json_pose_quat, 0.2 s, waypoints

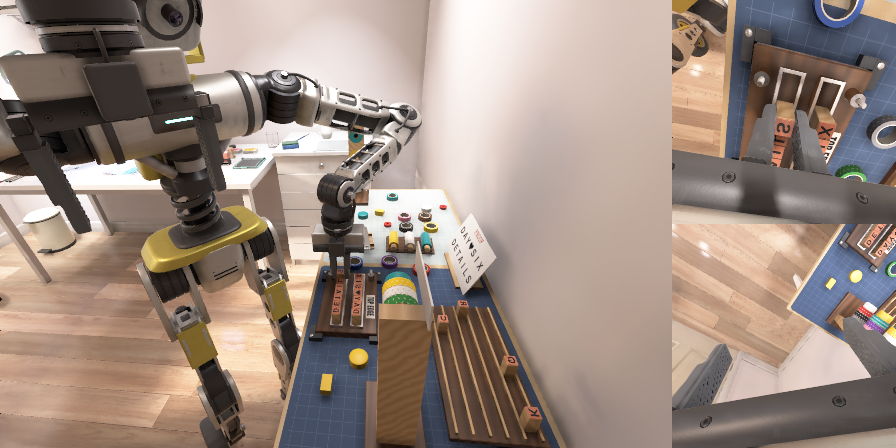R 387 -115 410, 0 0 -100, 0 100 0, 110. L 261 201 62, 0 0 -100, 71 70 0, 17. Base. Camera 708 -143 526, -69 52 -51, 63 78 -5
{"right": {"position": [0.387, -0.115, 0.410], "rotation": [0.000, 0.000, -1.000, 0.000], "gripper": 0.110}, "left": {"position": [0.261, 0.201, 0.062], "rotation": [0.001, 0.386, 0.923, 0.000], "gripper": 0.017}, "base": [0.000, 0.000, 0.000]}

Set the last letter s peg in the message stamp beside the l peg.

{"left": {"position": [0.263, 0.200, 0.054], "rotation": [0.002, 0.386, 0.923, 0.000], "gripper": 0.000}}
